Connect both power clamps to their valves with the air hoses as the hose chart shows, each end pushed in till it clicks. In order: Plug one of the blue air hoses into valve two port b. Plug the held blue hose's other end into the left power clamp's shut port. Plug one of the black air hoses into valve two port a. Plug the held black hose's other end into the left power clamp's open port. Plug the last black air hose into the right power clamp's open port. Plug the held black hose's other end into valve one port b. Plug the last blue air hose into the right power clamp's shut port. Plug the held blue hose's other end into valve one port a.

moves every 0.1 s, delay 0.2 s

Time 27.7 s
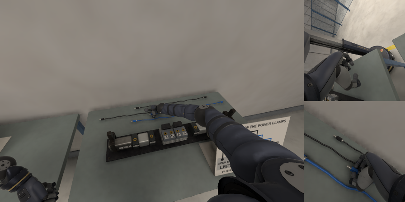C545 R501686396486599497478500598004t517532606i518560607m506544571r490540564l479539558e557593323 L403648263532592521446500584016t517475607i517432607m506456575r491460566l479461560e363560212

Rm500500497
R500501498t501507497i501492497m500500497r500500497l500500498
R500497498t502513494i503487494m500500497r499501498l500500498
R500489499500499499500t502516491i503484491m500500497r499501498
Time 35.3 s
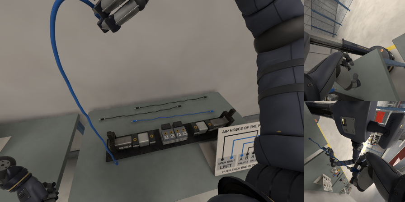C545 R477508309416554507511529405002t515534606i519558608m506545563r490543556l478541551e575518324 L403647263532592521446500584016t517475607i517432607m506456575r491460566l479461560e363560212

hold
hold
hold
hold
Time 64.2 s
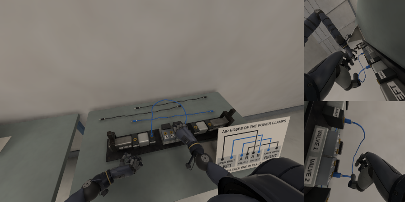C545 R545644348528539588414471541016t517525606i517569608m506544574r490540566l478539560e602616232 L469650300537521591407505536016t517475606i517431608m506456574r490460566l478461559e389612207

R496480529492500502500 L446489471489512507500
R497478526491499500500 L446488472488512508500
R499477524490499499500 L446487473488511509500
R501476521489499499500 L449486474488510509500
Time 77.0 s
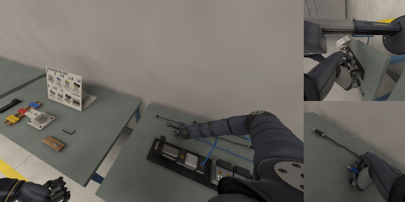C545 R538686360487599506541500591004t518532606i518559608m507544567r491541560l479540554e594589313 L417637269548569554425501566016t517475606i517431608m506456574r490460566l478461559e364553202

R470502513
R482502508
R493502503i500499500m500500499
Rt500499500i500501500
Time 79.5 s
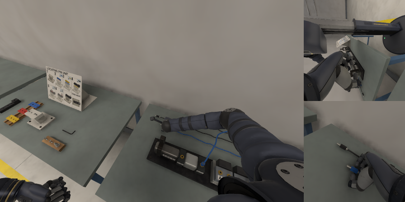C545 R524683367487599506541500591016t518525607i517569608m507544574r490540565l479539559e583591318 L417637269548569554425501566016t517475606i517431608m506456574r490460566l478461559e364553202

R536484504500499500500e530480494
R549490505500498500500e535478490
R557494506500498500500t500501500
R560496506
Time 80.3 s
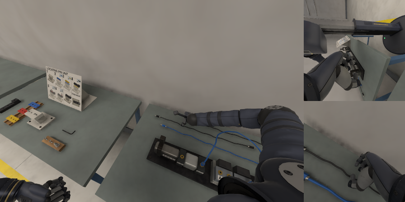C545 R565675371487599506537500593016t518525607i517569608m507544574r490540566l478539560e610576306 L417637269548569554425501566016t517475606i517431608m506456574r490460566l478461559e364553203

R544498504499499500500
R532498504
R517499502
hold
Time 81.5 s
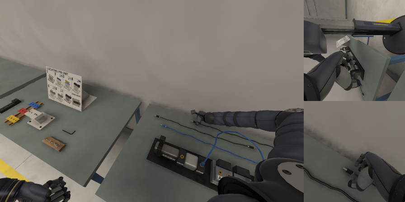C545 R585681375487599506539500592016t518525607i517569608m507544574r490540566l478539560e614575302 L417637269548569554425501566016t517475606i517431608m506456574r490460566l478461559e364553202

R499514501
R500509500
R501505499
R500502500
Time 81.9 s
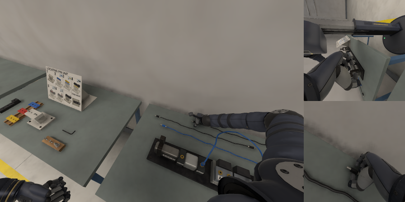C545 R585686376487599506540500592016t518525607i517569608m507544574r490540566l478539560e610579304 L417637269548569554425501566016t517475606i517431608m506456574r490460566l478461559e364553202

hold
Rt499499500
Rt500504500i500496500
Ri500495500
R500501500i500495500
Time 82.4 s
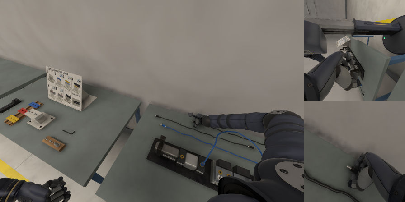C545 R585686376487599506540500592016t517526606i517568608m507544574r490540566l478539560e610579304 L417637269548569554425501566016t517475606i517431608m506456574r490460566l478461559e364553203

Rt500503500i501495500
Ri501495500
Rt500502500i501495500
Rt500503500i500498500
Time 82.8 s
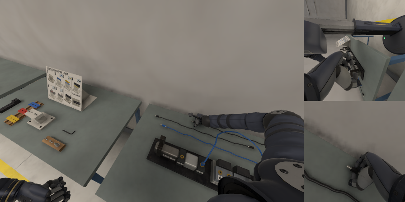C545 R585686376487599506540500592007t517530606i518561608m507544574r490540566l478539560e610579304 L417637269548569554425501566016t517475606i517431608m506456574r490460566l478461559e364553203

Rt500500499i500499499
Rt500502498i500497498m500500497r500500497l501500497
Rt501503498i501495497
R500497500t501509497i502491496m500500497r500500497 L499500499
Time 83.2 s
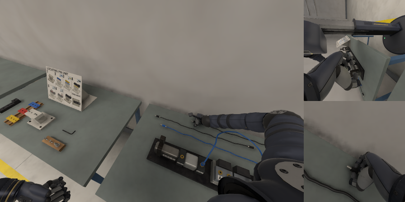C545 R585686376487599506540500592006t517531606i518560608m507544574r490540566l478539560e610580304 L417637269548569554425501566016t517475606i517431608m506456574r490460566l478461559e364553203

R500491500t502514494i503487493m500500497r500500497l500500497 L498501498499500500500
R499481500501500499500t501514493i502487493m500500497 L496502498
R497471500501499498500t501517492i500486493m500500497r500500497l501501498 L495503497499500501500
R491462501502497497500t503517491m500500497r500500497l501501498 L495503496499500502500
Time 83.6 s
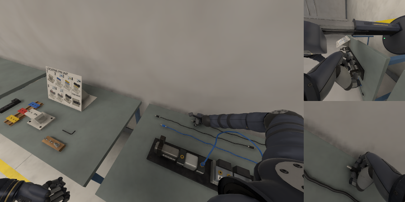C545 R585684376488599506539499592003t518533606i523557606m507544569r490540561l479539556e612577303 L417637269548569553425502566016t517475606i517431608m506456574r490460566l478461559e364553202

R484456502503496497500t504514492i496488494m500500497l500501498e510477497 L494503496498500502500
R478451502503495495500t505513493i500489495m500500497r500501498l500500498e509480496 L494503495
R475448502504495494500t504514491i501487493m500500497r500501498l500501498e508484495 L493503495498500501500
R474447502506494493500t503516490i499485491m500501498e506484497 L493503494498501502500
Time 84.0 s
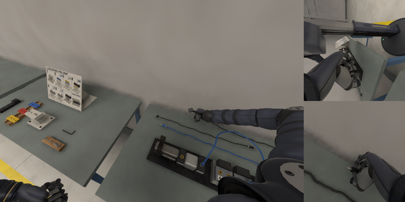C545 R580666376492599509535494593002t517534606i521557607m507544566r490540558l479540553e617568301 L414639267547572552425501566016t517475606i517431608m506456574r490460566l478461559e364552202

R474446502507493493500i499485491r499501499l500501499e504486498 L493503494498501502500
R475446501507492493500t503516490m500501499l500501499e503488498 L493503493497500502500
R475446501509492492500i502485492r499502499e503488499 L492503493497500502500
R475446501510490492500e501490500 L492503493498500503500
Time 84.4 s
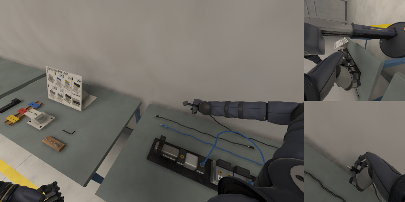C545 R569643377501598518525482595002t518534606i519557607m507545563r490541557l479541551e619562300 L411640265546574549425502567016t517475606i517431608m506456574r490460566l478461559e364551202

R475447501510489492500e502491499 L492503493498500503500
R476447501511488492500e502490499 L492503492497500503500
R477447500512487492500 L491504492497501502500
R476447500513484492500t501514492i502487493 L491503492498501502500
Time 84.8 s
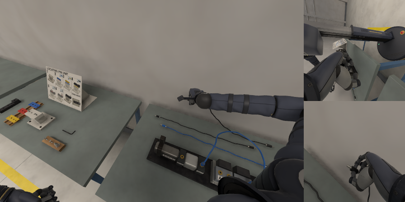C545 R558619378509594534507466594003t519534606i520557607m507545562r490543556l478542551e620558299 L408642261543578546425501567016t517475606i517431608m506456574r490460566l478461559e364549202

R476448499514482492500 L492503492498500503500
R476447498514481493500t501513492i503489494 L492503493497500503500
R477447497515480493500t500511494i502491496 L493503492497500503500
R477448496516478494500t500510494 L492503492498500503500
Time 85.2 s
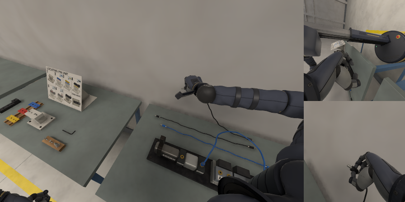C545 R547592379508582556476447581003t519533606i519557607m507545562r490543556l478542551e622554297 L403644257540581543426501567016t517475606i517431608m506456574r490460566l478461559e364547202

R477449495516477494500i498490495 L492502492498501502500
R478450493516478494500t501512493i500488494 L492502492497501502500
R479452491516478495500t501514492i502487493 L493503493497500503500
R481456491516478497500t501516491i503486492 L493503493498500503500
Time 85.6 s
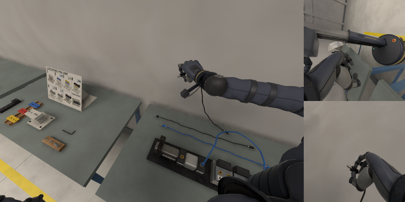C545 R537572378496568573450435558003t519534606i518558608m507545562r490543556l478542551e625552292 L400645254537584540426501568016t517475606i517431608m506456574r490460566l478461559e364545202

R484460491515479498500t501516490i503485491 L493502493498500502500
R486465491514481498500 L494502494498500502500
R488470492512482498500 L494502495498500502500
R489475493511483499500 L494502495498500502500
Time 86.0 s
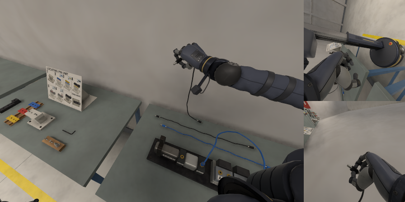C545 R528552374474551582434429523003t519534606i519558608m507545562r490543556l478542551e627551288 L397646251534586537426500568016t517475606i517431608m506456574r490460566l478461559e364544202

R491478494510485500500 L495501495
R492482494508487500500 L496501495499500501500
R494484494506488500500 L496501496499500502500
R495487495505490500500t500513493i501487493 L497501497
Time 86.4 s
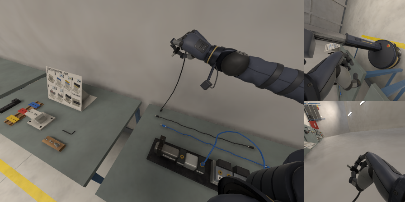C545 R523541371455538581430429495002t519534606i519558608m507545562r490543556l478542551e627550288 L394647249532588535426500568016t517475606i517431608m506456574r490460566l478461559e364543202

R496489496504493501500 L498501498499501501500
R498494498i499487492
R500498500501499500500t502511493i494489493 L500500500
Rt504511494i495490494
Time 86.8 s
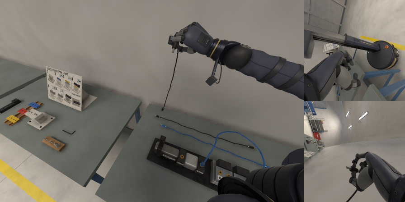C545 R521536369445532577432429481001t516534606i526556608m507545562r490543556l478542551e626550289 L393647247531589533427500568016t517475606i517431608m506456574r490460566l478461559e364542202

R500500500i496489494
hold
R499500500i497488493
R498500501t502514492 B500500499
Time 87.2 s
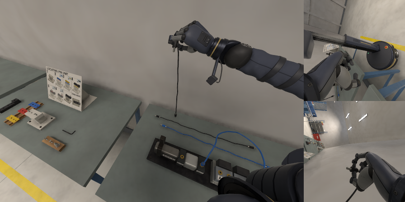C545 R521536369445532577432429480003t519534606i519558608m507545562r490543556l478542551e626550290 L393647248531589533427500568016t517475606i517431608m506456574r490460566l478461559e364542202

L500500501 B499500498
R499500501t500512493i502489494 B499500496
R498500500500499500500t500510494i502490495 L501500502 B499500495
R497500501t499511494 L501500503 B499500493
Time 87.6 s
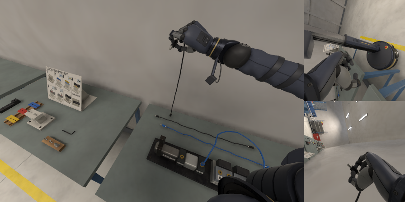C545 R520536369445532577432429480003t521534606i518558608m507545562r490543556l478542551e626550290 L393647248531589533427500568016t517475606i517431608m506456574r490460566l478461559e365543202

R495500503500499500500t499512494i502489494 L501500503500501500500 B498500492
R494500503500499500500t499508495i502491495 L501500502 B498500491
R493500503500499500500t498506496i501493496 L501500501 B498500490
R491500503500498500500 L501499501 B498500488
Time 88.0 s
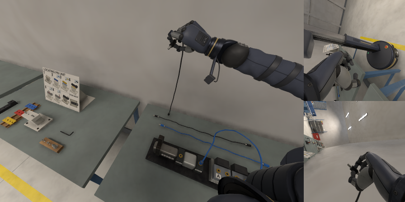C545 R518536370443532576433429479003t521534606i518558608m507545562r490543556l478542551e625549292 L393647249531589533427500569016t517475606i517431608m506456574r490460566l478461559e364544202

R490500503 L501499502500501500500 B497500487
R489500504500498500500 L501500502 B497500487
R487499504501497500500t499508496i502491495 L500500502 B497500486
R485499504501497500500i502490495 L500500502 B496500484
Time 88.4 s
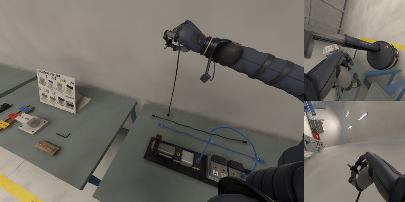C545 R513536371441532574433429478003t520534606i518559608m507545562r490543556l478542551e622549297 L394647250531589533428500569016t517475606i517431608m506456574r490460566l478461559e364545202

R484500504500497500500t499506497i502492496 L501500502500501500500 B496500483
R485500504500497500500 L501500502 B496500482
R483500504500497500500i501492496 B496500482
R481500505500497500500 L500500501 B496500481
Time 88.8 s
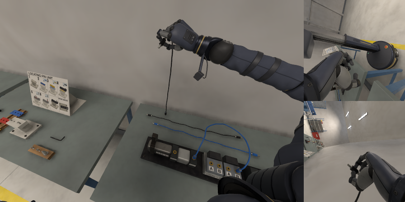C545 R507536373438532572434429475003t520534606i519559608m507545562r490543556l478542551e618549302 L394647251532589533429500570016t517475606i517431608m506456574r490460566l478461559e364546203

R480500504500497500500 L501500501 B495500480
R479500504500496500500e485501516 L501500502 B495500479
R479499504500496500500e483502517 L501499502500501500500 B495500478
R478499504500496500500 B495500477
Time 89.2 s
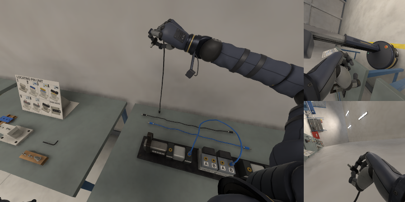C545 R499536375435532569435429472003t520534606i518558608m507545562r490543556l478542551e612549308 L394647251532589532429500570016t517475606i517431608m506456574r490460566l478461559e364546203

R477500504500496500500 L500500501 B495500477
R476500503501496500500 L500500501 B495500477
R475500502501496500500 L500500501 B495500476
R474500502500496500500 B494500476
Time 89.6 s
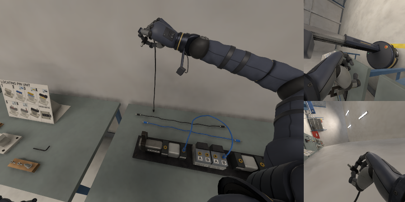C545 R488536377430532564437429468003t520534606i518558608m507545562r490543556l478542551e605549315 L394647252532589532429500571016t517475606i517431608m506456574r490460566l478461559e364547203

R474500502500495500500 B494500476
R474499501500495500500 L501500500 B495500475
R474500501500495500500t498506497 L501500501 B495500475
R473500501500495500500 B494500475
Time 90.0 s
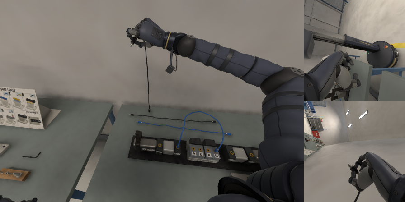C545 R475535377426532559440429463003t520534606i518558608m507545562r490543556l478542551e595549323 L394647252532589532429500571016t517475606i517431608m506456574r490460566l478461559e364547202

R472500500500496500500 B494500475
R473499498500496500500 B494500475
R473499498500495500500 B495500476
R473499498501495500500 B495500476
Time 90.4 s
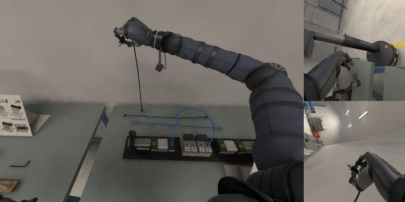C545 R463536377422532553443429459003t519534606i518558608m507545562r490543556l478542551e584548328 L395647252532589532429500571016t517475606i517431608m506456574r490460566l478461559e364547202

R473500499501495500500 L499500500 B494500476
R474500498500496500500 B494500476
R474500496500496500500 B495500476
R475499495500495500500 B495500477
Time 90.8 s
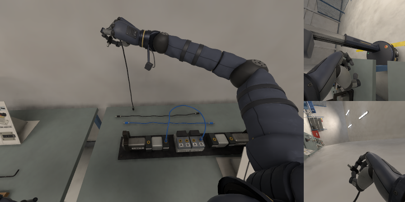C545 R451536376418532547446429454003t519534606i518558608m507545562r490543556l478542551e574548331 L394647252532589532429500571016t517475606i517431608m506456574r490460566l478461559e364547202

R475500496500495500500 L500500499 B495500478
R475500496500496500500 L500500498 B495500479
R475500495500496500500 B495500479
R477500495500496500500 L500500499 B495500480
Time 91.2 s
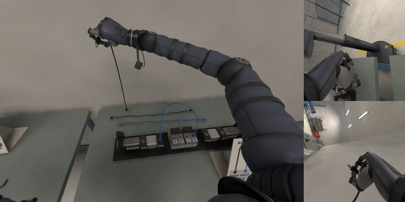C545 R441535374415532542449429451003t518534606i518558608m507545562r490543556l478542551e563547333 L394647252532589532429500571016t517475606i517431608m506456574r490460566l478461559e364547203

R478500494500496500500t499506497i502491495 B496500480
R479500494500496500500 L500500498 B496500481
R479499495500496500500 B496500482
R480500494500497500500 L499500498500499500500 B496500484
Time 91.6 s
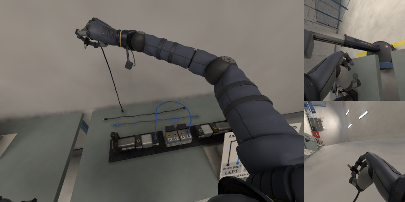C545 R431536372413532536452429448003t518534606i518558608m507545562r490543556l478542551e553547334 L394647252532589532429500571016t517475606i517431608m506456574r490460566l478461559e364546203

R481500493501497501500 B497500485
R482500494501497501500 L500499498 B497500485
R484499495500497500500 L500500498 B497500486
R485499495500497500500 L500500498 B497500488
